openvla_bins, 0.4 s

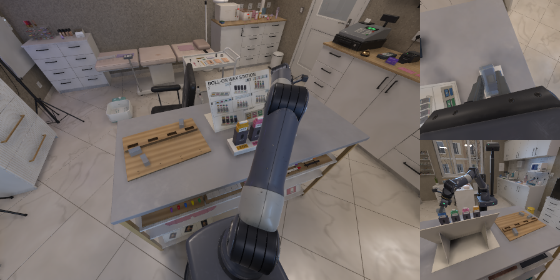R 429 -170 828, 55 53 65, 31 59 -74, 27. Base. Head -18 48. Camera 1575, 0 -67 -74

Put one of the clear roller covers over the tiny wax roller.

129 131 131 128 128 128 1 128 128 128 128 128
